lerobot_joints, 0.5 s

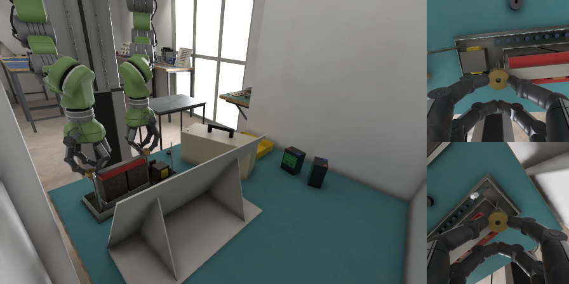R joints 3 -14 54 61 135 127 -101, 480 -221 139, 0 0 -100, -60 -80 1, 20, tips 19 -17 145, 18 18 146, -18 4 141, -18 -5 141. L joints -33 -4 64 34 143 113 -97, 465 -52 140, 0 0 -100, -6 -100 0, 20, tips 18 18 145, 18 -18 145, -18 -5 141, -18 4 141. Torso joints 830. Base. Camera 1060 -357 494, -59 67 -45, 72 69 7
{"right_j1.pos": 3.2, "right_j2.pos": -14.4, "right_j3.pos": 54.3, "right_j4.pos": 61.3, "right_j5.pos": 134.9, "right_j6.pos": 126.6, "right_j7.pos": -100.8, "right_grip.pos": 16, "right_thumb_x.pos": 19.5, "right_thumb_y.pos": -17.4, "right_thumb_z.pos": 145.2, "right_index_x.pos": 18.4, "right_index_y.pos": 18.3, "right_index_z.pos": 145.7, "right_middle_x.pos": -18.4, "right_middle_y.pos": 4.3, "right_middle_z.pos": 140.7, "right_ring_x.pos": -18.4, "right_ring_y.pos": -4.9, "right_ring_z.pos": 140.5, "left_j1.pos": -33.1, "left_j2.pos": -4.4, "left_j3.pos": 63.6, "left_j4.pos": 33.5, "left_j5.pos": 142.7, "left_j6.pos": 113.1, "left_j7.pos": -97.5, "left_grip.pos": 16, "left_thumb_x.pos": 17.6, "left_thumb_y.pos": 17.8, "left_thumb_z.pos": 145.2, "left_index_x.pos": 18.4, "left_index_y.pos": -18.0, "left_index_z.pos": 144.9, "left_middle_x.pos": -18.4, "left_middle_y.pos": -4.9, "left_middle_z.pos": 140.5, "left_ring_x.pos": -18.4, "left_ring_y.pos": 4.4, "left_ring_z.pos": 140.6, "t1.pos": 830.0, "forward.pos": 0.0, "left.pos": 0.0, "turn_left.pos": 0.0}

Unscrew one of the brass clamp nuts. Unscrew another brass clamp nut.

{"right_j1.pos": 5.9, "right_j2.pos": -17.9, "right_j3.pos": 62.4, "right_j4.pos": 54.1, "right_j5.pos": 137.6, "right_j6.pos": 122.2, "right_j7.pos": -161.8, "right_grip.pos": 4, "right_thumb_x.pos": 18.1, "right_thumb_y.pos": 16.4, "right_thumb_z.pos": 126.3, "right_index_x.pos": 19.4, "right_index_y.pos": -27.8, "right_index_z.pos": 114.7, "right_middle_x.pos": -18.4, "right_middle_y.pos": -26.7, "right_middle_z.pos": 118.7, "right_ring_x.pos": -18.4, "right_ring_y.pos": 26.1, "right_ring_z.pos": 118.5, "left_j1.pos": -34.1, "left_j2.pos": 2.3, "left_j3.pos": 52.9, "left_j4.pos": 39.7, "left_j5.pos": 140.9, "left_j6.pos": 116.4, "left_j7.pos": -36.6, "left_grip.pos": 4, "left_thumb_x.pos": 18.3, "left_thumb_y.pos": -18.1, "left_thumb_z.pos": 124.3, "left_index_x.pos": 18.4, "left_index_y.pos": 28.7, "left_index_z.pos": 112.9, "left_middle_x.pos": -18.4, "left_middle_y.pos": 27.0, "left_middle_z.pos": 117.5, "left_ring_x.pos": -18.4, "left_ring_y.pos": -27.4, "left_ring_z.pos": 117.6, "t1.pos": 830.2, "forward.pos": 0.1, "left.pos": 0.0, "turn_left.pos": 0.0}
